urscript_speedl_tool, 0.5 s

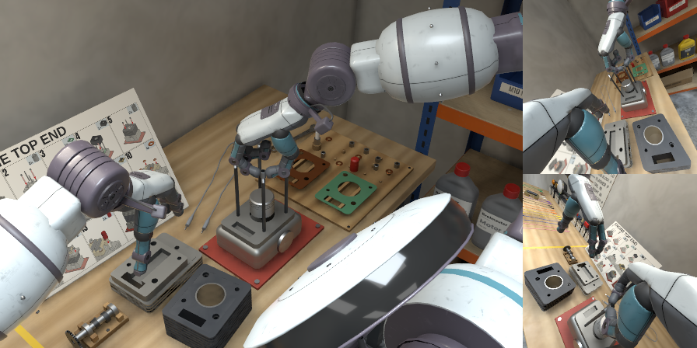R -8 740 872, -1 100 0, -98 -1 18, 0, tips 24 42 133, 27 70 135, 9 55 81. L -189 744 721, -1 100 1, -28 1 -96, 119, tips 21 14 152, 30 -130 154, 6 -130 154. Base. Camera 1786, -1 65 76, 100 1 0

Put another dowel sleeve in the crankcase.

speedl(in_tool([0.000, 0.001, 0.013, 0.00, 0.00, 0.00]), a=5) # right
rq_move(255) # right
set_thumb([0.000, 0.000, 0.000]) # right
set_index([0.000, 0.000, 0.000]) # right
set_middle([0.000, 0.000, 0.000]) # right
speedl(in_tool([0.000, 0.000, 0.000, 0.00, 0.00, 0.00]), a=5) # left
rq_move(0) # left
set_thumb([0.000, 0.000, 0.000]) # left
set_index([0.000, 0.000, 0.000]) # left
set_middle([0.000, 0.000, 0.000]) # left
set_base([0.000, 0.000, 0.000])
